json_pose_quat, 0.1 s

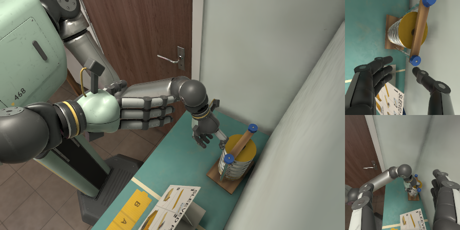R 473 0 646, 35 82 -45, 93 -33 12, 126, tips 0 -75 145, 23 74 147, 0 74 147, -23 74 147. L 633 118 318, 37 -7 -92, 88 -28 38, 44, tips 0 31 145, 23 -30 147, 0 -30 147, -23 -30 147. Base. Camera 657 -249 988, -25 53 -81, 94 35 -6
{"right": {"position": [0.473, 0.000, 0.646], "rotation": [0.258, -0.676, -0.516, -0.458], "gripper": 0.126, "thumb": [0.000, -0.075, 0.145], "index": [0.023, 0.074, 0.147], "middle": [0.000, 0.074, 0.147], "ring": [-0.023, 0.074, 0.147]}, "left": {"position": [0.633, 0.118, 0.318], "rotation": [0.144, 0.789, 0.583, 0.130], "gripper": 0.044, "thumb": [0.000, 0.031, 0.145], "index": [0.023, -0.030, 0.147], "middle": [0.000, -0.030, 0.147], "ring": [-0.023, -0.030, 0.147]}, "base": [0.000, 0.000, 0.000]}

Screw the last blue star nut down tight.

{"right": {"position": [0.472, 0.000, 0.646], "rotation": [0.257, -0.676, -0.517, -0.459]}, "left": {"position": [0.633, 0.117, 0.318], "thumb": [0.000, 0.032, 0.145]}}
